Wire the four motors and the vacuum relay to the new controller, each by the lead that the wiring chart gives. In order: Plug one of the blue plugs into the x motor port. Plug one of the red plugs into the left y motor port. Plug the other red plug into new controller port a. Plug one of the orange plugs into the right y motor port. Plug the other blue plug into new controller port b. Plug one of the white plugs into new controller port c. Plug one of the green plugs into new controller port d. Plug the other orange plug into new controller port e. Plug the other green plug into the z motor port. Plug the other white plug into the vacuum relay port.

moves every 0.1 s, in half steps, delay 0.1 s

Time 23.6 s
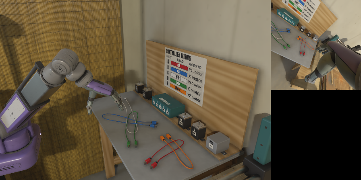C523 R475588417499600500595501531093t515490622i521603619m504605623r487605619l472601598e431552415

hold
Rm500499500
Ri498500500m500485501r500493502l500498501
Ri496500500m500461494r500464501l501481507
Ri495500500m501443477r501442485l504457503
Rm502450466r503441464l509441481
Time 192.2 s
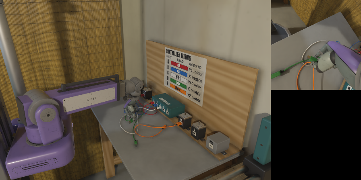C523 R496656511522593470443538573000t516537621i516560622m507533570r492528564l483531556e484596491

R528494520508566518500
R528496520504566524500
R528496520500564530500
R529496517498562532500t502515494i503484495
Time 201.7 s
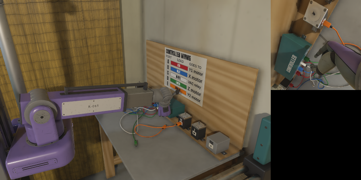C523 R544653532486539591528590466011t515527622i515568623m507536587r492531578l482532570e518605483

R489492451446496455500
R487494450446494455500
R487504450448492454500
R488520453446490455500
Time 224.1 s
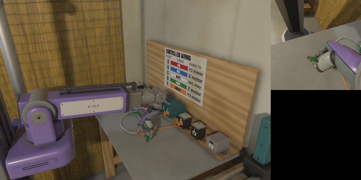C523 R518655463523590463423541549000t515538622i516561622m507532570r492528565l483531557e507597461

R533484474513564476500
R531484474512566481500
R528486476514566485500
R524488473516566490500
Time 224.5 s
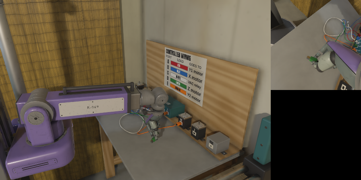C523 R526652458519589460462545581000t515538622i516561622m507532570r492528565l483531557e506593450

R524488471516568499500t504519492
R526486470516568505500
R527488474516566509500
R524492479516564516500
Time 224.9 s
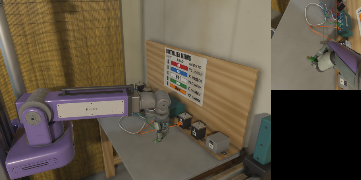C523 R531650452501593464507535593000t515538622i516561622m507532570r492528565l483531557e507592439

R523498488515560525500
R524500496516558533500
R523502507514554540500
R519504512512552542500
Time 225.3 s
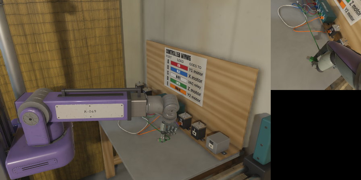C523 R536649450467593484546531584000t515538622i516561622m507532570r492528565l483531557e519594431

R520504514511550545500
R521502512510548547500
R524502513508550548500
R525504512506552547500
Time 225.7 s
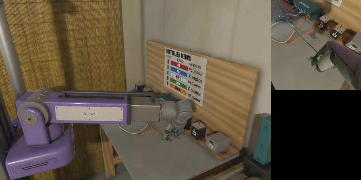C523 R539650454436576508561544566000t515538622i516561622m507532570r492528565l483531557e532599427

R526504514505554545500
R527504516504554543500
R529504515504554541500
R532504512503556539500
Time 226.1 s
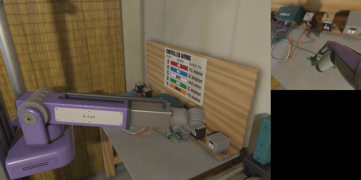C523 R544650458424555535565561546000t515538622i516561622m507532570r492528565l483531557e538604425

R534506514503558539500
R533508516503558539500
R531512521504556541500
R531516521502554544500
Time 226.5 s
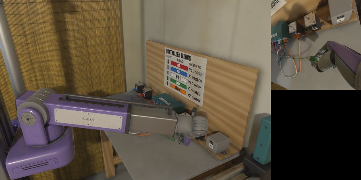C523 R551651462432532566558579521000t516538622i516561622m507532570r492528565l483531557e542610421

R528524520503552546500
R523530517504550547500
R524532515504548549500
R527536516505546551500
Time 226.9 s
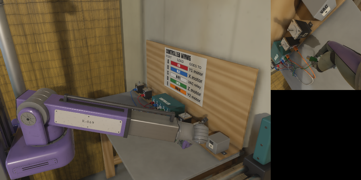C523 R558656469458508591529596504000t516538622i516561622m507532570r492528565l483531557e544621421

R529536515506542547500
R526532514505534539500
R521522512502520525500
R518514509499510511500
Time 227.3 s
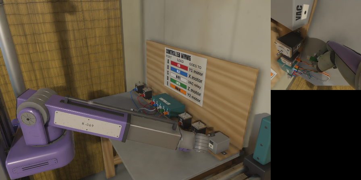C523 R564662472482496598500600504000t516538622i516561622m507532570r492528565l483531557e546628422

hold
hold
hold
R500498500
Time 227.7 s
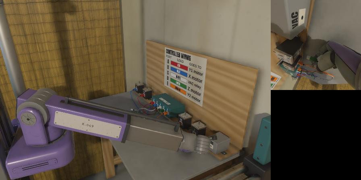C523 R567664473487496599496600504000t516538622i516561622m507532570r492528565l483531557e547630422

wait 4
R497498499
hold
R497496499
hold
hold
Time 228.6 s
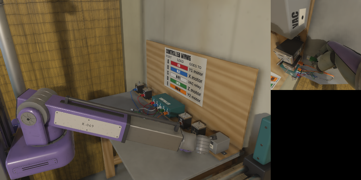C523 R567664473487496599496600504000t516538622i516561622m507532570r492528565l483531557e547630423

hold
R512504504
R525510510
R530512513
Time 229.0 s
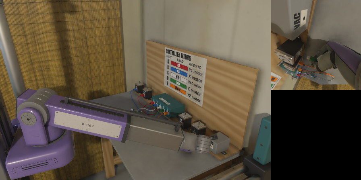C523 R569665474487496599496600504000t516538622i516561622m507532570r492528565l483531557e548630423

R525506512
R520502510
R517498507
R516498505
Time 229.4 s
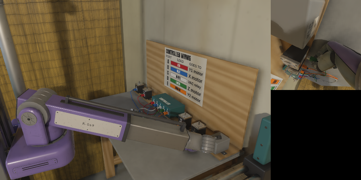C523 R574666477486496599496600504000t516538622i516561622m507532570r492528565l483531557e554632425

R515496506
hold
R503498501
hold
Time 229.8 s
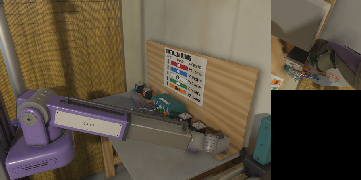C523 R576666477486496599496600504000t515538622i516561622m507532570r492528565l483531557e557632426

hold
hold
R501496504t505529485i505474490m500501501r500501499l501500501
R500496506t506535479i506467485
R503496508i507466484
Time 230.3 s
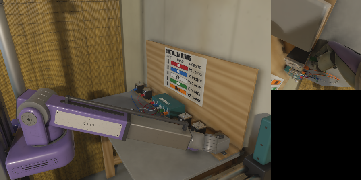C523 R577666478486496599496600504000t515539622i516562622m507532571r492529565l483531557e557632427

R506494506t507536479i508463483m500500499r499500498
R508492506t507535479i508463482
R511490507
R514492510
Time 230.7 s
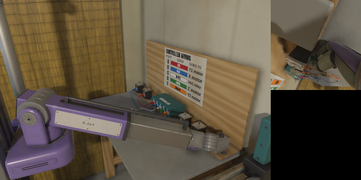C523 R577665479486496599495600503000t515541621i516563622m507533570r492529564l483531557e558631427

R517492511t507532481r500500498
R515494512
R512494511t507532480i508459482
hold
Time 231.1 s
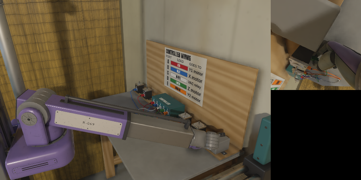C523 R579665479486496599495600503000t512543620i515565623m507533570r492529564l483531557e560631428

hold
R501498504
R496500501
R494500500
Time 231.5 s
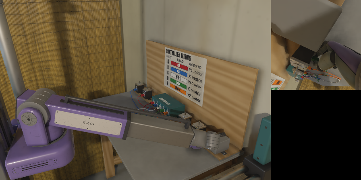C523 R579665479486496599495600503000t512544620i515566623m507533570r492529564l483531557e560631428

R494500500
R496500499502500499500
hold
hold
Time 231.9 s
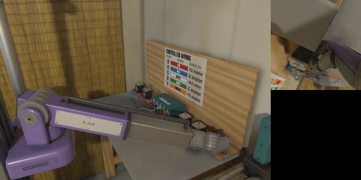C523 R578665479487496599496600504000t513543621i516565623m507533570r492529564l483531557e559631428

R496500501t503518492i503478494r500500499l500500501
R496502501t499500500i500501500r500500499l500500499
R496502501t500500499r499500500l501500500
R496504501t500501499r499500500l501500500
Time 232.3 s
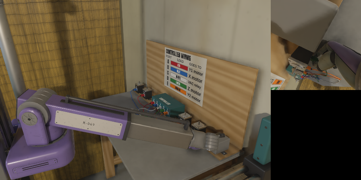C523 R578666479487495599496600504000t513540621i516566623m507533570r492529564l483531556e559632428

R498504494t501501499i500501500r500501500l500500501
R500502483t500501499i499502500r501500500
R502500470t500498499i500505500m500500501l500500501
R502494463t501491499i500506500m500502505r500500506l500499505
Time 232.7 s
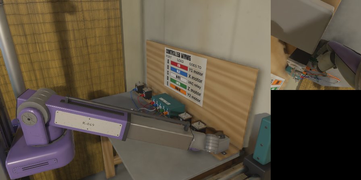C523 R578666476487495599496600504000t513537621i515568623m507533570r493529565l483531557e559632425

R502472468t502489500i500504500m500501510r499501507l500500509
R499450473t501492501i499501500m499502512r499501505l500500506
R489436481i499498500r499501503l500501503
R480432486i500497500m500502504r500501503l500501502
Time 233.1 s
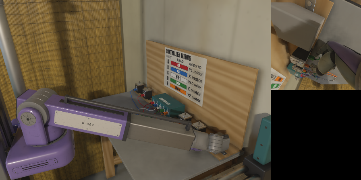C523 R579660471487496599496600504011t515527621i515572623m506534581r492530572l482531564e559628421

R476446487i500497500m500501503r500501503l500501502
R476466487m500501503r500501503l500501502
R484484491r500501504l500501506
hold
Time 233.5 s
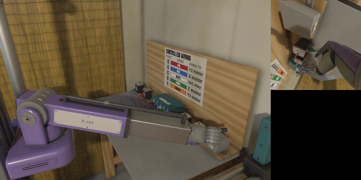C523 R574650468487496599496600504011t515527622i515568623m506536586r492531576l482532566e554618418

Rm500500501
R500498500
hold
Rt500496501i499505500
Rt500485503i499517500
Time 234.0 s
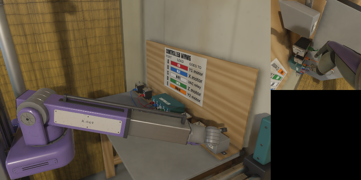C523 R574650468487495599496600504011t515527622i515568623m506536587r492532579l482532570e554618418

Rt500473502i500528498
Rt501471500i501528496
Rt500478498i501518496
hold
